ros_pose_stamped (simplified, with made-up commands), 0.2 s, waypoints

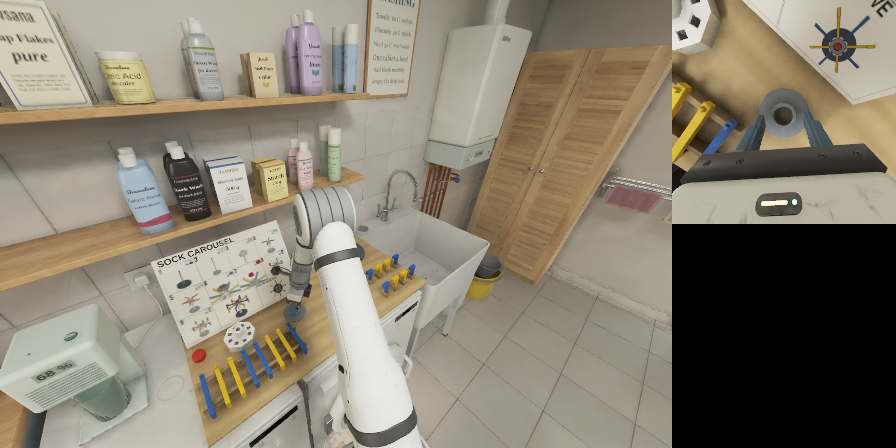R 614 17 939, 11 17 -98, 86 -51 1, 55. Base. Camera 7 115 1658, 78 -34 -52, -40 -92 0
pose: {position: {x: 0.6137, y: 0.0169, z: 0.9394}, orientation: {x: -0.864, y: -0.493, z: -0.091, w: 0.049}}
gripper: {position: 0.0547}
base: {forward: 0.0000, left: 0.0000, turn_left: 0.000}

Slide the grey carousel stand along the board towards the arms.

pose: {position: {x: 0.6204, y: -0.0052, z: 0.9670}, orientation: {x: -0.875, y: -0.464, z: -0.119, w: 0.061}}
gripper: {position: 0.0517}
base: {forward: 0.0001, left: 0.0000, turn_left: 0.000}
